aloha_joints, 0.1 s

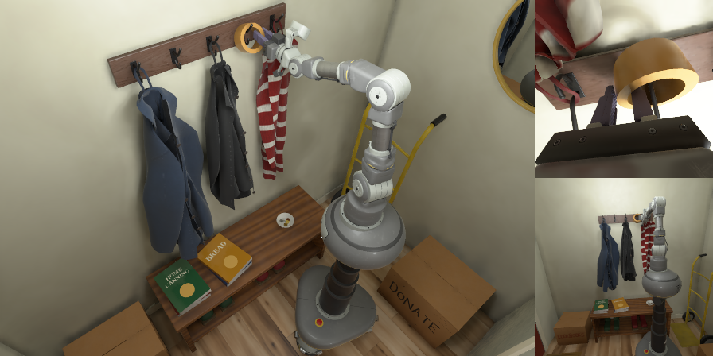R joints 62 4 23 106 6 -26 -7, 490 -399 1185, 74 -67 11, 67 74 1, 27. Torso joints 357. Camera 305 847 1839, 7 -65 -76, -99 -14 2
[1.078, 0.061, 0.394, 1.858, 0.111, -0.458, -0.122, 0.29, 0.357]

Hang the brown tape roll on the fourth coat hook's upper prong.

[1.079, 0.060, 0.394, 1.859, 0.104, -0.460, -0.116, 0.39, 0.357]
